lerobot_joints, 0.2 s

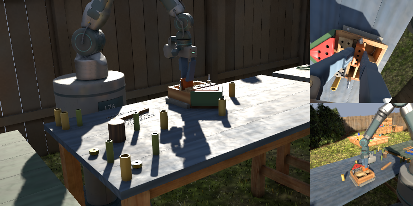R joints -30 24 121 2 35 -49, 413 230 870, -2 1 -100, -98 21 2, 20. Torso joints 126. Base. Camera 1367 -916 1191, -68 68 -28, 71 70 -5
{"j1.pos": -30.3, "j2.pos": 24.1, "j3.pos": 121.4, "j4.pos": 2.0, "j5.pos": 34.9, "j6.pos": -49.0, "grip.pos": 22, "t1.pos": 125.7, "forward.pos": 0.0, "left.pos": 0.0, "turn_left.pos": 0.0}

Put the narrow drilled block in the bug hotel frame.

{"j1.pos": -30.2, "j2.pos": 24.7, "j3.pos": 121.4, "j4.pos": 2.2, "j5.pos": 34.4, "j6.pos": -49.3, "grip.pos": 0, "t1.pos": 125.7, "forward.pos": 0.1, "left.pos": -0.1, "turn_left.pos": 0.0}
